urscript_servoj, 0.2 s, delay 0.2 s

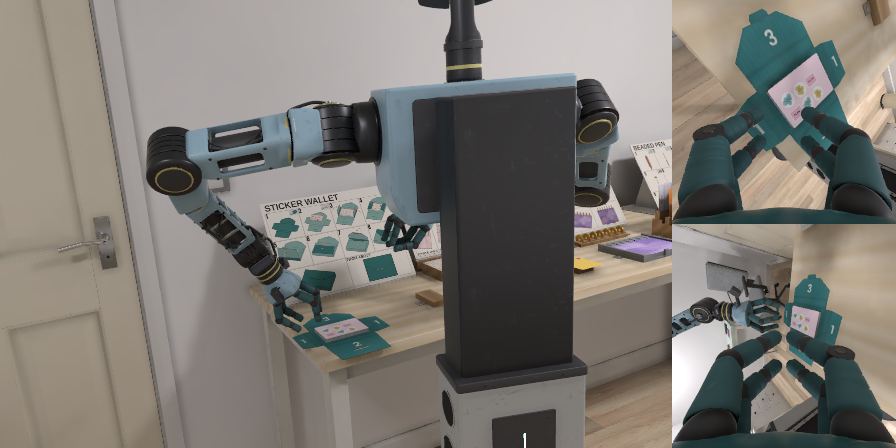R joints 44 32 -65 101 -84 56 -64, 389 70 992, -18 81 -56, 25 -52 -82, 4, tips 19 -10 131, 19 10 131, -19 10 131, -19 -10 131. L joints 72 91 -121 116 -72 29 -109, 307 298 859, 14 -51 -85, -34 -83 44, 37, tips 19 25 131, 19 -27 131, -19 -28 131, -19 27 131. Torso joints 795. Base. Camera -906 363 1350, 97 -12 -22, -14 -99 -8
servoj([0.7669, 0.5536, -1.1323, 1.7576, -1.4711, 0.9762, -1.1129]) # right
rq_move(246) # right
set_thumb([0.019, -0.010, 0.131]) # right
set_index([0.019, 0.010, 0.131]) # right
set_middle([-0.019, 0.010, 0.131]) # right
set_ring([-0.019, -0.010, 0.131]) # right
servoj([1.2527, 1.5915, -2.1049, 2.0201, -1.2519, 0.4994, -1.9020]) # left
rq_move(171) # left
set_thumb([0.019, 0.025, 0.131]) # left
set_index([0.019, -0.027, 0.131]) # left
set_middle([-0.019, -0.028, 0.131]) # left
set_ring([-0.019, 0.027, 0.131]) # left
set_torso([0.795])
set_base([0.000, 0.000, 0.0000])

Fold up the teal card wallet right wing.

servoj([0.8430, 0.3892, -1.3444, 1.6263, -1.7611, 1.0257, -0.8430]) # right
rq_move(247) # right
set_thumb([0.019, -0.009, 0.131]) # right
servoj([1.2305, 1.6260, -2.1039, 1.9602, -1.1036, 0.5225, -1.7786]) # left
rq_move(211) # left
set_thumb([0.019, 0.016, 0.131]) # left
set_index([0.019, -0.018, 0.131]) # left
set_middle([-0.019, -0.020, 0.131]) # left
set_ring([-0.019, 0.020, 0.131]) # left
